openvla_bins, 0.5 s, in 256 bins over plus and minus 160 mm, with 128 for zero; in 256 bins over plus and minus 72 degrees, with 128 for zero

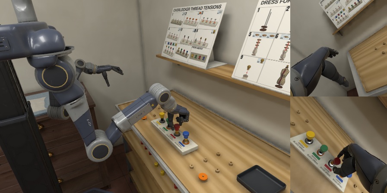R 149 137 895, 8 91 41, 77 -32 56, 22, tips 15 21 124, 15 73 126, 6 43 74, -10 40 65, -21 39 59. L -198 -115 1249, 52 67 53, -74 67 -11, 96, tips 15 12 123, 21 -106 124, 4 -106 125, -13 -107 122, -28 -104 102. Base. Camera 589, -8 -91 -41

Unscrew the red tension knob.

128 128 128 136 217 168 59 128 128 128 128 128 128 128 128 128 128 128 129 128 128 128 128 128 128 128 128 128 255 128 128 128 128 128 128 128 128 128 128 128 128 128 128 128 128 128 128
